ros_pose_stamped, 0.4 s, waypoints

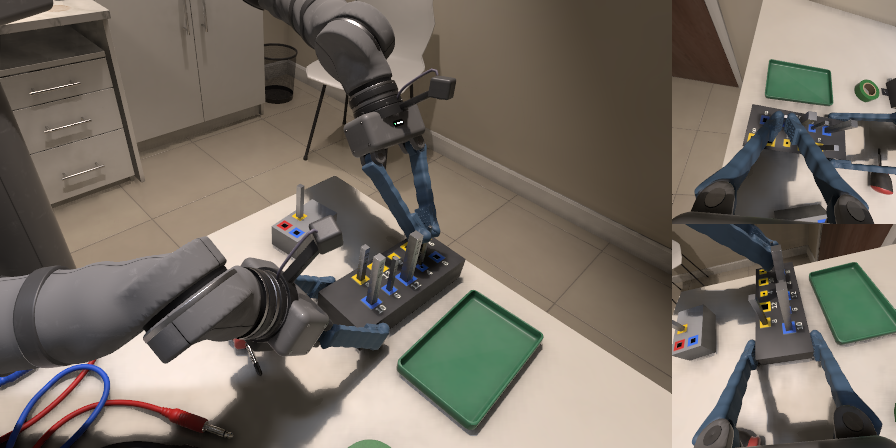R 669 -88 25, 39 66 -64, 86 -51 0, 80. L 732 22 88, 55 -38 -74, -50 -86 7, 2. Camera 735 -448 465, -19 75 -64, 95 30 7
right_pose: {position: {x: 0.6693, y: -0.0877, z: 0.0252}, orientation: {x: -0.788, y: -0.447, z: -0.367, w: 0.210}}
right_gripper: {position: 0.0796}
left_pose: {position: {x: 0.7322, y: 0.0217, z: 0.0876}, orientation: {x: 0.904, y: -0.231, z: 0.338, w: 0.124}}
left_gripper: {position: 0.0025}

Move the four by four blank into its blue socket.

right_pose: {position: {x: 0.6696, y: -0.0878, z: 0.0252}, orientation: {x: -0.789, y: -0.447, z: -0.366, w: 0.209}}
right_gripper: {position: 0.0702}
left_pose: {position: {x: 0.7309, y: 0.0299, z: 0.0844}, orientation: {x: 0.874, y: -0.198, z: 0.388, w: 0.213}}
left_gripper: {position: 0.0000}
